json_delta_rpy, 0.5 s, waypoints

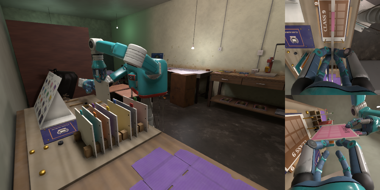R 466 134 169, -34 94 -2, 74 28 62, 28, tips 0 -21 123, 20 0 123, 0 21 123, -21 0 123. L 412 264 241, 0 0 -100, -41 -91 0, 4, tips 0 8 122, 9 0 123, 0 -9 123, -9 0 123. Base. Camera 452 1148 410, -32 -90 -30, -94 34 -1

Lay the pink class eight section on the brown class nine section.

{"right": {"position": {"x": -1.5, "y": 5.7, "z": 4.5}, "rotation": {"roll": 3.0, "pitch": -5.6, "yaw": 1.2}, "thumb": {"thumb_x": 0.0, "thumb_y": -0.1, "thumb_z": 0.0}, "index": {"index_x": 0.1, "index_y": 0.0, "index_z": 0.0}, "middle": {"middle_x": 0.0, "middle_y": -0.2, "middle_z": 0.0}, "ring": {"ring_x": 0.0, "ring_y": 0.0, "ring_z": -0.1}}, "left": {"position": {"x": -0.3, "y": 0.3, "z": -0.1}, "grip": 0.00, "thumb": {"thumb_x": 0.0, "thumb_y": -22.1, "thumb_z": -16.6}, "index": {"index_x": -33.0, "index_y": 1.0, "index_z": -28.0}, "middle": {"middle_x": 0.0, "middle_y": 32.5, "middle_z": -28.5}, "ring": {"ring_x": 34.0, "ring_y": 1.0, "ring_z": -30.0}}}
